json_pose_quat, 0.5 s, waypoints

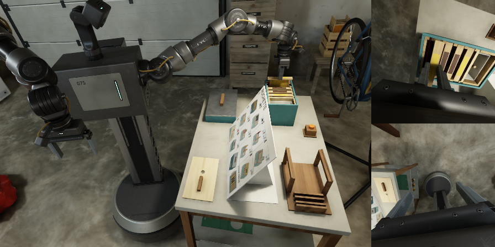R 457 -9 310, 0 0 -100, 0 -100 0, 110. L -91 864 179, 0 0 -100, 97 -23 0, 19. Base. Camera 1011 381 846, -77 -3 -64, 4 99 -10
{"right": {"position": [0.457, -0.009, 0.310], "rotation": [0.000, 1.000, 0.000, 0.000], "gripper": 0.110}, "left": {"position": [-0.091, 0.864, 0.179], "rotation": [0.002, 0.786, 0.619, -0.001], "gripper": 0.019}, "base": [0.000, 0.000, 0.000]}

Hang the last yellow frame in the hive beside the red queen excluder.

{"right": {"position": [0.457, -0.010, 0.310]}, "left": {"position": [-0.091, 0.864, 0.157], "rotation": [0.000, 0.786, 0.618, -0.001], "gripper": 0.000}, "base": [0.000, 0.000, -0.001]}
